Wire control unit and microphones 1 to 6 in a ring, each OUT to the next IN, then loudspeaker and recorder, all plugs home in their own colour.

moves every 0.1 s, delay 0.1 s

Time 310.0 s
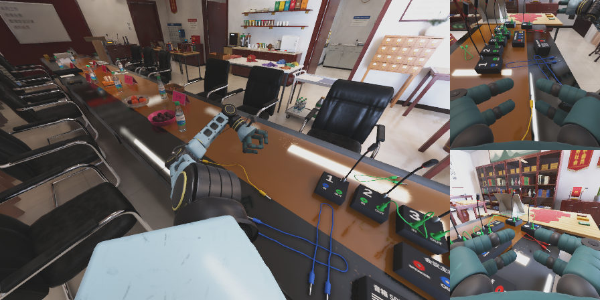C540 R613594230598504480480499402025t519480609i519520609m481520609r481480609e523624183 L543597371568543441434500425026t519521610i519478610m481478609r481521610e467590340 E578540

L490418521498478496500t500498499i500503498m500503498r500497498
L488420523498477496500t500495498i500507497m500507497r500493497e498483508
L484423524498475496500t500501502i500499502m500499502r500502502e497482508
L477431527499473497500m500498502r500502502
L470442530499470498500
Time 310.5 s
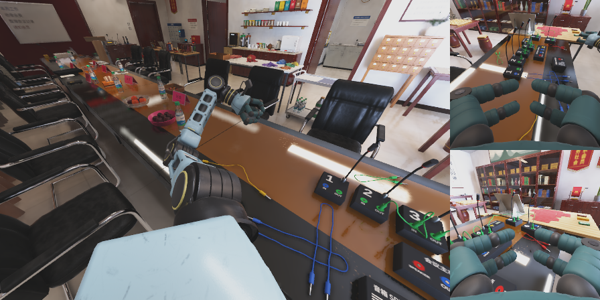C540 R613594230598504480480499402025t519480609i519520609m481520609r481480609e522624182 L539566381584539463459500409014t519516608i519485607m481485607r481515607e466585342 E578540

L462457533500468499500t500501500
L455470535500466500500
L450482536500465501500
L447489537500464502500
L446493537500464502500e483502488
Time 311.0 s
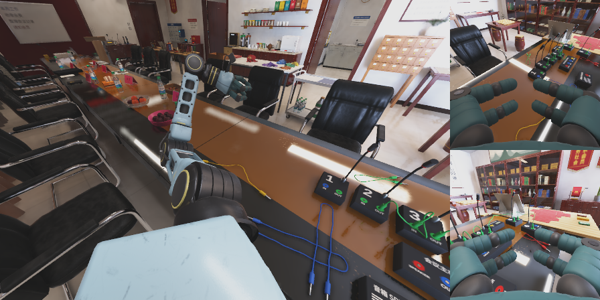C540 R613594230598504480480499402025t519480609i519520609m481520609r481480609e523624183 L526550395592539501501500400020t519518609i519482609m481482609r481518609e463582342 E578540

L445495537500464502500
L444495536499465502500
L444495536499465502500
L444496536499464502500
L444497536499465503500
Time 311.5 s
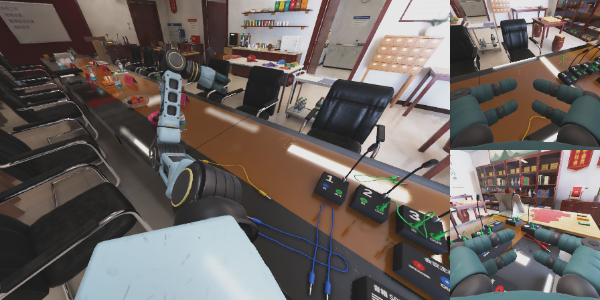C540 R613594230598504480480499402025t519480609i519520609m481520609r481480609e523624183 L504547411581542542546500411020t519518609i519482609m481482609r481518609e457582338 E578540

L447496533499466502500
L451496530499469502500
L458497525499474501500
L467498520499479501500
L476498514499485501500e502497503
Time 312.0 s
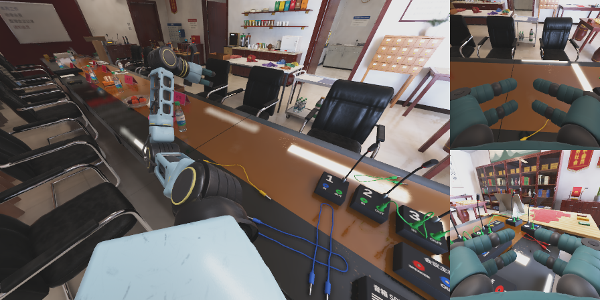C540 R613594230598504480480499402025t519480609i519520609m481520609r481480609e523624183 L484546425555545571579500439020t519518609i519482609m481482609r481518609e454580337 E578540

L484499509499490501500e505499504
L491499504500494501500
hold
hold
hold
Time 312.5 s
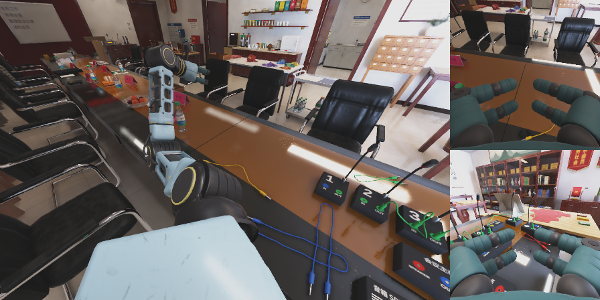C540 R613594230598504480480499402025t519480609i519520609m481520609r481480609e523624182 L478546430544546577587500450020t519518609i519482609m481482609r481518609e455579338 E578540

hold
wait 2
B501500499
B506499493
B515497482
L503499499 B525494469
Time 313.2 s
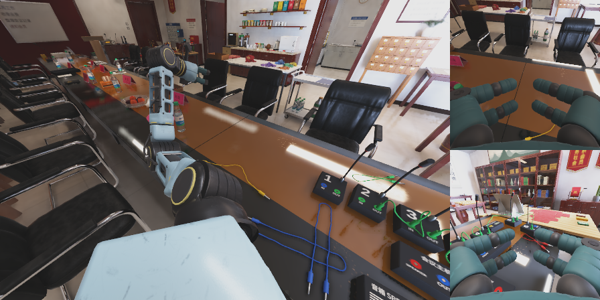C540 R614594230598504480480499402025t519480609i519520609m481520609r481480609e524624183 L478546430544546577587500451020t519518609i519482609m481482609r481518609e455579338 E578540

B535491456
B544489446
B551487438
B556486431
B559484425
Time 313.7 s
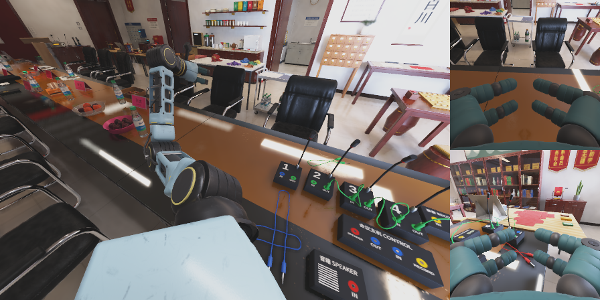C540 R614594230598504480480499402025t519480609i519520609m481520609r481480609e521624183 L478546429544546577587500451020t519518609i519482609m481482609r481518609e449579337 E578540

B562483422
B563482422
B562483424
B558484427
B554486432
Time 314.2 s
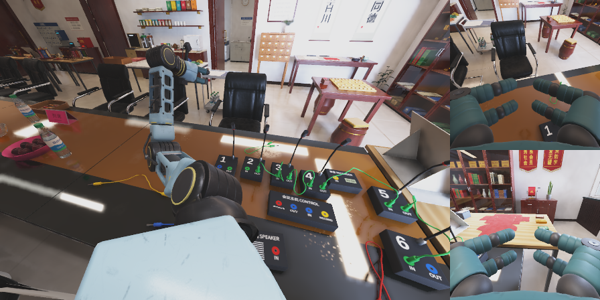C540 R613594230598505480480499402025t519480609i519520609m481520609r481480609e520624183 L477546429543546577587501451020t519518609i519482609m481482609r481518609e448579336 E578540

B548488440
B541490449
B532492460
B523495471
B513497484
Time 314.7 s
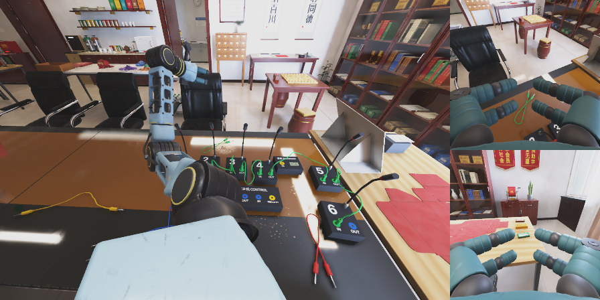C540 R613594230598505480480499402025t519480609i519520609m481520609r481480609e520624183 L477546430543546577587501451020t519518609i519482609m481482609r481518609e451579337 E578540

hold
hold
hold
hold
hold
